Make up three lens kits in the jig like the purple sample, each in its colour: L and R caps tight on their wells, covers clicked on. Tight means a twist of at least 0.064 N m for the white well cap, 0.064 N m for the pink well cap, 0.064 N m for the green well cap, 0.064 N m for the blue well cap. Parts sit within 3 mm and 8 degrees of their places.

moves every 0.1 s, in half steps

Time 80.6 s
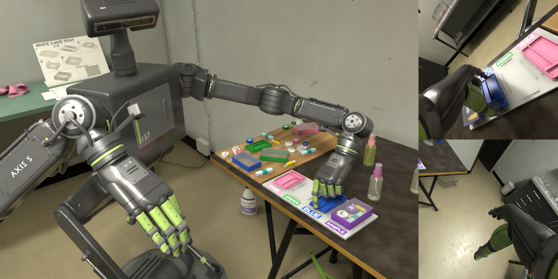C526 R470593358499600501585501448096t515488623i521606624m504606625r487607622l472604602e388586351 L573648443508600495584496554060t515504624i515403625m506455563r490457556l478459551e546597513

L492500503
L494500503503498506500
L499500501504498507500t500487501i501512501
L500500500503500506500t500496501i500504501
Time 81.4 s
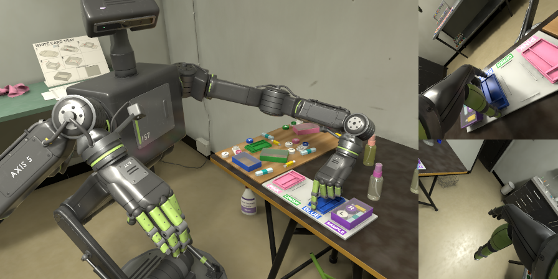C526 R470593358499600501585501448096t515488623i521606624m504606625r487607622l472604602e388586351 L572648443504600498584498554067t514509624i515398625m506455563r490457556l478459551e546597511

Lt500502500i500498500m500500506r500501503l500501503
Lm500500506r500502506l501502506
Lm500500506r500501503l501500503
Lm500501505l500500503
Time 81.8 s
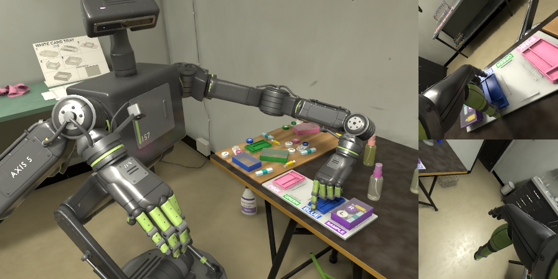C526 R470593358499600501585501448096t515488623i521606624m504606625r487607622l472604602e388586351 L573648443504600498584498554068t514509624i515397625m506456571r490459562l479460556e546597511

Lr500500502l500500502
Lt501500500
Lm500500501
Lr500500502l501500501
L499490501
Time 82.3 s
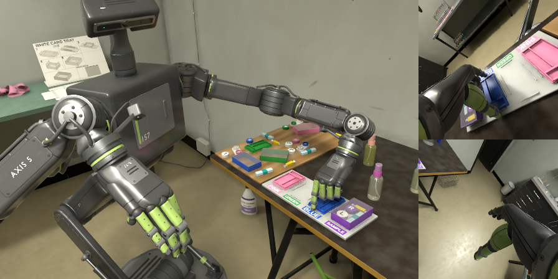C526 R470593358499600501585501448096t515488623i521606624m504606625r487607622l472604602e388586351 L573648443504600498584498555067t515509624i515397625m506456574r490459564l479460559e546597511

L499480501r500500502
L500468503r500501501
L499462504r500501501l500501501
L499456501
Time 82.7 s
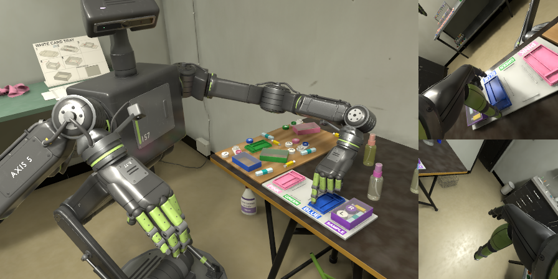C526 R470593358499600501585501448096t515488623i521606624m504606625r487607622l472604602e388586351 L573642443504600498584498555067t515509624i515397625m506456574r490460566l479461560e547595512

L499458501t500493501i500507501e507476501
L499466507t500486501i500514501
L501476518i500513500
L503486542499496501500i500506500
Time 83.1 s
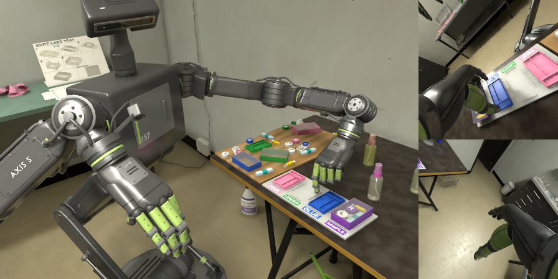C526 R470593358499600501585501448096t515488623i521606624m504606625r487607622l472604602e388586351 L573635445504600498584498555047t515496625i515411625m506456574r490460566l479461560e548591514

L503494571500494503500t500489500i501512500m500500499r500500499l500499499
L505500600501492501500t500498499i500502500m500501500r499500500l500499500
L506498619501490501500t501488499i501513499m500500499r500500499l500500499
L506498627500490503500t500503500i500495500m500500501r500500501l501500500
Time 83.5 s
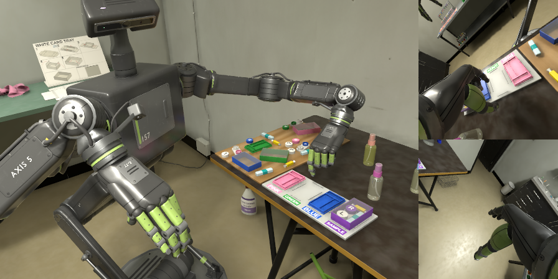C526 R470593358499600501585501448096t515488623i521606624m504606625r487607622l472604602e388586351 L574635467503600498580498560034t516487624i516421625m506457574r490460565l478461559e546593533

L506498627500490503500e474492603
L506500627501490501500t499506500i499492500l500500501e468482601
L506498627501490501500
L506498627500490503500
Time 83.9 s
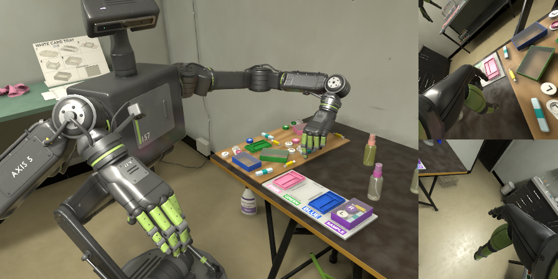C526 R470593358499600501585501448096t515488623i521606624m504606625r487607622l472604602e389586351 L575635495503600498575499566043t515493625i515413625m506456575r490460566l478461560e540590554

L505500626500488503500
L506506622501490501500
L505514615501490501500
L503520593501492501500
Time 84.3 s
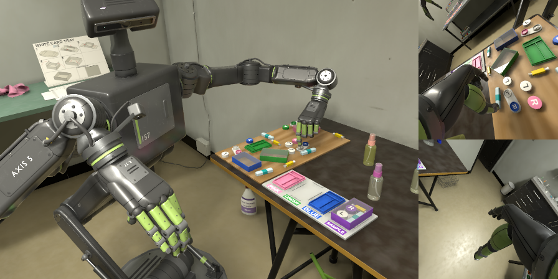C526 R470593359499600501585501448096t515488623i521606624m504606625r487607622l472604602e389586351 L576638520501600499570500572043t515493624i515413625m506456575r490460566l478461560e531587568

L503520571501494501500
L502518541
L500512520
L500506506
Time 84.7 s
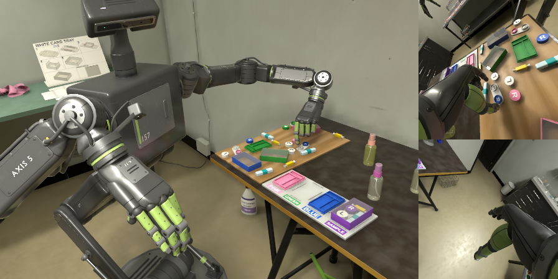C526 R470593359499600501585501448096t515488623i521606624m504606625r487607622l472604602e389586351 L577641528501600499568500573043t515493624i515413625m506456575r490460566l478461560e529586571

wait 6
L499498499
hold
L499498499
L499498499
hold
Lt500502500i500498500
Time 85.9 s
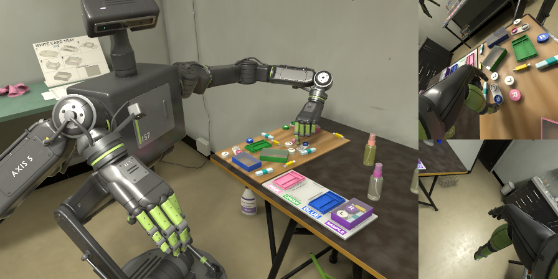C526 R470593358499600501585501448096t515488623i521606624m504606625r487607622l472604602e389586351 L577641528501600499568500573043t515493624i515413625m506456575r490460566l478461560e529586571

L500506500
L500514500i500499500
L499522499
L497524500
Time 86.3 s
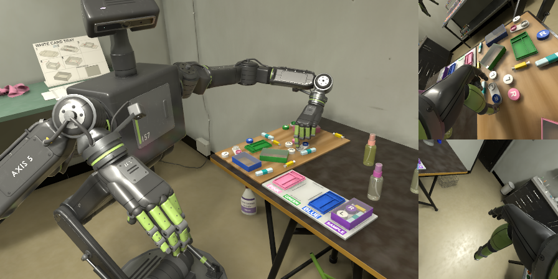C526 R470593358499600501585501448096t515488623i521606624m504606625r487607622l472604602e389586351 L577645528501600499568500573046t515495624i515411625m506456575r490460566l478461560e529587571

L497522500t500495500i500504500m500500498r500500499l501500499
L500514500t500498500i500503500m500500499r500500499
L500506500t500496500i500504500
Lt500501500i501500500m500500501r500500501
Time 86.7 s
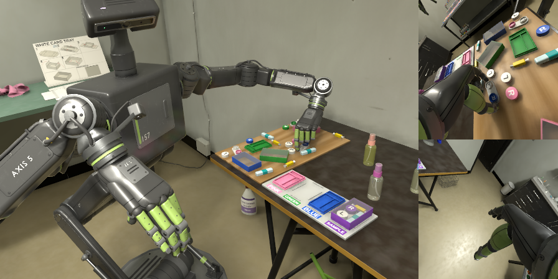C526 R470593358499600501585501448096t515488623i521606624m504606625r487607622l472604602e389586351 L577648528501600499568500573041t515492624i515415625m506457574r490460566l479461559e529588570

Li500499500r500500501l500500501
Lt500496500i500505500
Lt500496500i500505500
hold
Lt500501500i500501500
Lt500496500i500505500m500500499r500500498l500500499
Lt500495500i500506500m500500497r500500497l500500497
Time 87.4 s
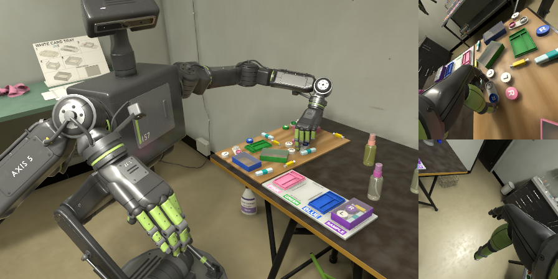C526 R470593358499600501585501448096t515488623i521606624m504606625r487607622l472604602e389586351 L577648528501600499568500573038t515490625i515418626m506456574r490460566l479461560e529588570

Lt500494500
Lt501494500i501506500m500500497r500500497l501500497
L499500499m500500497r500500497l501500498
Lm500500497r500500497l500500498
Lm500500497r500499498l500499498
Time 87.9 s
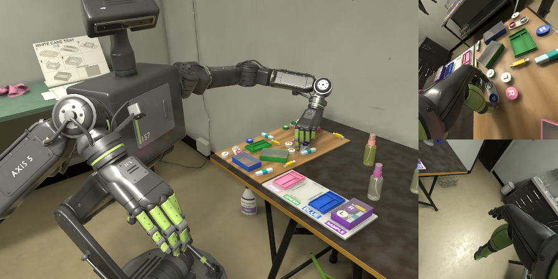C526 R470593358499600501585501448096t515488623i521606624m504606625r487607622l472604602e389586351 L577648528501600499568500573037t515490625i515419626m506456569r490460561l479461556e529588570

L500494500
L500486500
L500474500m500500499r499499499l500499499
L497462500
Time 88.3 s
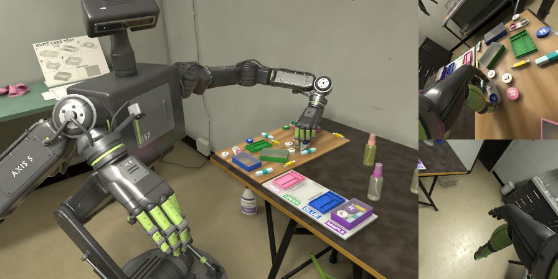C526 R470593358499600501585501448096t515488623i521606624m504606625r487607622l472604602e389586351 L577646528501600499568500573037t515490625i515419626m506456567r490459560l479460554e529588571

L499456496
L499454490e500482503
L496458473500502500500
L494468446500504500500
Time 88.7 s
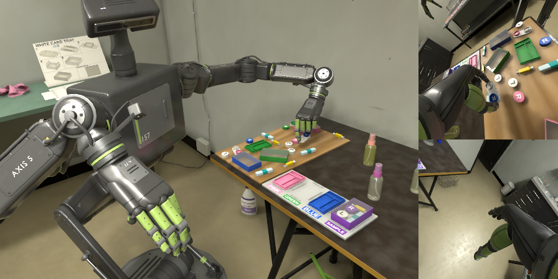C526 R470593359499600501585501448096t515488623i521606624m504606625r487607622l472604602e389586351 L577636525501600499569500573037t515490625i515419626m506456567r490459559l478459554e529585571

L493482417500506500500
L491492393500508500500
L490496377500510500500
L488498373500512500500
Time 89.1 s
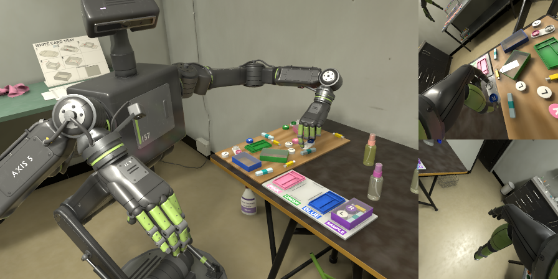C526 R470593358499600501585501448096t515488623i521606624m504606625r487607622l472604602e389586351 L575634504501600499573500568037t515490625i515419626m506456567r490459559l478459554e536588561

L487498374500512500500
L487500374500510500500e536512415
L487500374500510500500e532504411
L488498376499510499500e528506404
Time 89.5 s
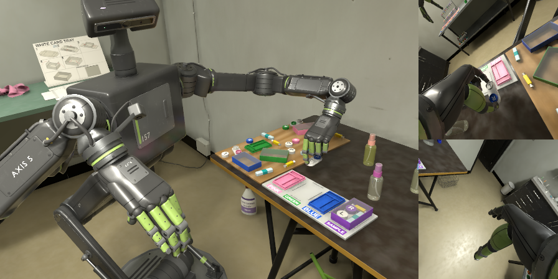C526 R470593358499600501585501448096t515488623i521606624m504606625r487607622l472604602e389586351 L572634476500600500578500562037t515490625i515419626m506456567r490459559l478459554e544591543

L488502378499510499500
L488510384500510500500
L490518400500510500500
L491520421
